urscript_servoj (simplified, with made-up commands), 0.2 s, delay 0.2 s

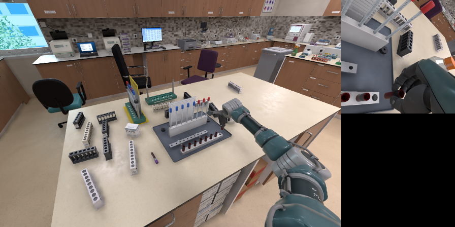R joints 30 65 -20 68 41 -62 21, 541 -634 107, -10 -18 -98, 86 -51 0, 6, tips 15 38 124, 22 59 123, 4 60 121, -12 69 122, -28 71 110. Torso joints 895. Base. Head -29 35. Camera 130 -50 653, 71 -39 -58, -48 -88 0
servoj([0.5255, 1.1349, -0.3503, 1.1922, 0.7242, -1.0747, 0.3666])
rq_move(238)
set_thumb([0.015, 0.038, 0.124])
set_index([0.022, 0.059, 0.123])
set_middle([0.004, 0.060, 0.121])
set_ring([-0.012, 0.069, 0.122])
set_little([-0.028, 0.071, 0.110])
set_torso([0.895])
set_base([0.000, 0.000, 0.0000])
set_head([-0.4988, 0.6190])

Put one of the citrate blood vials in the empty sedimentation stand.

servoj([0.6950, 1.1902, -0.3281, 1.2581, 0.7637, -1.2888, 0.2942])
rq_move(255)
set_thumb([0.015, 0.049, 0.120])
set_index([0.021, 0.054, 0.122])
set_middle([0.005, 0.054, 0.118])
set_little([-0.027, 0.072, 0.110])
set_head([-0.4968, 0.6172])
